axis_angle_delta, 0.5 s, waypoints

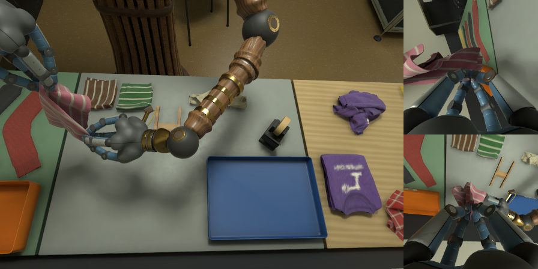R 601 -57 379, 11 10 -99, 53 84 14, 2, tips 0 -10 180, 13 2 182, 0 12 180, -10 -2 183. L 663 -9 200, -15 -94 -32, -48 35 -80, 1, tips 0 9 179, 11 0 181, -3 -12 182, -13 -4 180. Base. Camera 890 266 800, -37 7 -93, 1 100 7

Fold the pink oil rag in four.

right position: 0.0 0.0 0.0; gripper: 0.0; thumb: 0.0 2.8 -1.9; index: -4.1 -0.3 -3.1; middle: 0.0 -3.9 -2.9; ring: 4.3 0.2 -3.2
left position: 0.0 0.0 0.0; gripper: 0.0; thumb: 0.0 -2.5 -1.7; index: -4.0 0.0 -3.0; middle: 0.3 4.1 -3.2; ring: 3.9 0.4 -2.8
